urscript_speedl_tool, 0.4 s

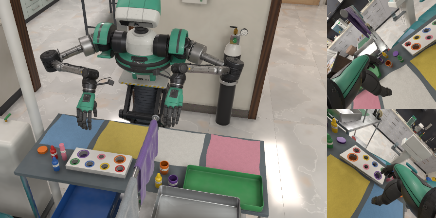R -330 963 1219, 2 100 0, -15 0 -99, 83, tips 15 -1 124, 21 96 125, 4 97 125, -12 96 122, -28 96 106. L 34 900 1172, -1 100 0, 23 0 97, 85, tips 15 2 124, 21 -96 125, 4 -99 125, -12 -98 122, -28 -100 105. Base. Camera 1115, 0 59 81, 100 -1 0

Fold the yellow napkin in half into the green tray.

speedl(in_tool([0.023, -0.066, 0.053, -0.02, 0.03, -0.08]), a=5) # right
rq_move(81) # right
set_thumb([0.000, 0.018, 0.000]) # right
set_index([0.000, -0.020, 0.000]) # right
set_middle([0.000, -0.017, 0.000]) # right
set_ring([0.000, -0.016, 0.000]) # right
set_little([0.000, -0.007, 0.003]) # right
speedl(in_tool([0.137, 0.030, 0.090, 0.01, 0.02, 0.07]), a=5) # left
rq_move(74) # left
set_thumb([0.000, -0.017, 0.000]) # left
set_index([0.000, 0.018, 0.000]) # left
set_middle([0.000, 0.016, 0.000]) # left
set_ring([0.000, 0.017, 0.000]) # left
set_little([0.000, 0.017, 0.007]) # left
set_base([0.000, 0.000, 0.000])
